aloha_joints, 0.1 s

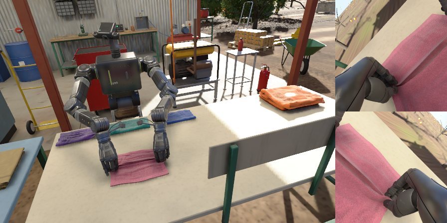R joints 73 14 -61 53 43 -59 26, 708 -101 820, 2 1 -100, 98 17 2, 1, tips 16 33 124, 21 49 125, 3 50 126, -12 47 122, -28 88 110. L joints 73 13 -57 48 46 -57 15, 718 114 819, 2 -1 -100, -97 25 -2, 0, tips 15 -37 124, 22 -52 126, 1 -50 126, -13 -47 122, -27 -48 110. Torso joints 240. Base. Camera 1490 -1 1516, -85 20 -48, 26 96 -6
[1.267, 0.226, -0.988, 0.837, 0.806, -0.992, 0.263, 0.00, 0.015, -0.037, 0.124, 0.022, -0.052, 0.126, 0.001, -0.050, 0.126, -0.013, -0.047, 0.122, -0.027, -0.048, 0.110, 1.273, 0.237, -1.070, 0.918, 0.752, -1.026, 0.462, 0.02, 0.016, 0.033, 0.124, 0.021, 0.049, 0.125, 0.003, 0.050, 0.126, -0.012, 0.047, 0.122, -0.028, 0.088, 0.110, 0.240, 0.000, 0.000, 0.000]

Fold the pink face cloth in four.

[1.278, 0.239, -0.981, 0.867, 0.812, -1.024, 0.270, 0.00, 0.022, -0.081, 0.098, 0.018, -0.023, 0.111, 0.005, -0.038, 0.118, -0.013, -0.047, 0.122, -0.027, -0.048, 0.110, 1.297, 0.257, -1.090, 0.943, 0.789, -1.040, 0.473, 0.00, 0.022, 0.077, 0.100, 0.018, 0.024, 0.111, 0.006, 0.035, 0.118, -0.012, 0.048, 0.122, -0.028, 0.089, 0.110, 0.239, 0.000, 0.000, 0.000]
